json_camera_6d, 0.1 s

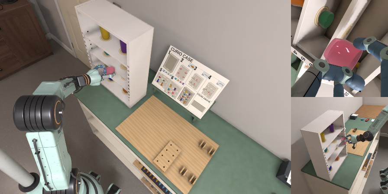R -216 -138 1000, 58 -30 75, 34 -75 -57, 51, tips 0 28 103, 33 14 146, -32 16 146. Base. Camera 1071, 7 -57 -82
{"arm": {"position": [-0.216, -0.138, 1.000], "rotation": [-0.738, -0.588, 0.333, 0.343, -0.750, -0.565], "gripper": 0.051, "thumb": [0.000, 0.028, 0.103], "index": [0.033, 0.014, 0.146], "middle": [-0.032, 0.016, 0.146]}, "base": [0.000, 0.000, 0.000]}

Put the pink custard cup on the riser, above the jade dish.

{"arm": {"position": [-0.199, -0.149, 1.013], "rotation": [-0.737, -0.597, 0.318, 0.336, -0.731, -0.594], "gripper": 0.036, "thumb": [0.000, 0.028, 0.102], "index": [0.019, 0.012, 0.143], "middle": [-0.018, 0.013, 0.142]}, "base": [0.000, 0.000, 0.000]}
